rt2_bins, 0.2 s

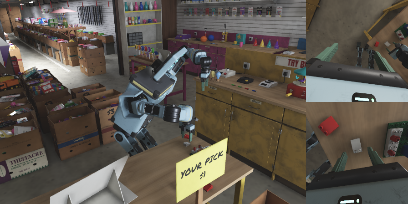R 389 -74 62, 1 0 -100, 91 -42 1, 62. L 434 248 362, 1 0 -100, 0 -100 0, 110. Base. Camera 842 -1535 984, -41 83 -38, 90 43 -4

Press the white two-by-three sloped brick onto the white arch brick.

0 126 129 125 128 128 129 110 128 128 128 128 128 128 0 128 128 128
